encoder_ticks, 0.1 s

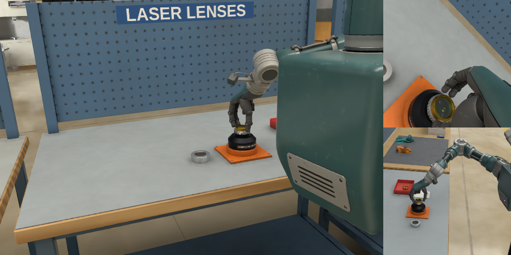R joints 107 51 -113 110 61 -62 71, 576 -164 96, -1 -1 -100, 100 -4 -1, 48, tips 15 15 124, 24 78 126, 6 79 125, -10 40 63, -22 39 57. Torso joints 653. Base. Camera -269 458 432, 84 -44 -31, -48 -88 -4
3261,2633,765,3305,2739,1344,2855,48,15,15,124,24,78,126,6,79,125,-10,40,63,-22,39,57,653,0,0,2048

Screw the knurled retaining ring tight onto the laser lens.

3267,2636,764,3304,2748,1350,2839,50,15,13,124,24,81,126,6,81,125,-10,40,65,-22,39,59,653,0,0,2048
